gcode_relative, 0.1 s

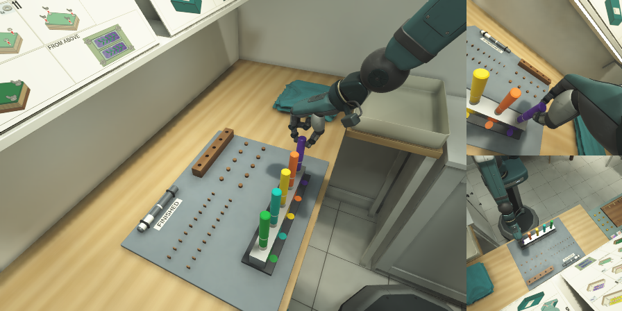R 548 -61 958, 3 1 -100, 99 -17 2, 8, tips 16 30 124, 16 60 126, 7 45 66. Camera 434 451 1383, 38 -62 -68, -87 -49 -4

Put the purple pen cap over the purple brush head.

G91 G1 X0.1 Y0.0 Z0.5 A0.0 B0.0 C0.0 S0.0
M100 (thumb) -0.3 -2.2 0.6
M100 (index) -0.4 2.4 0.8
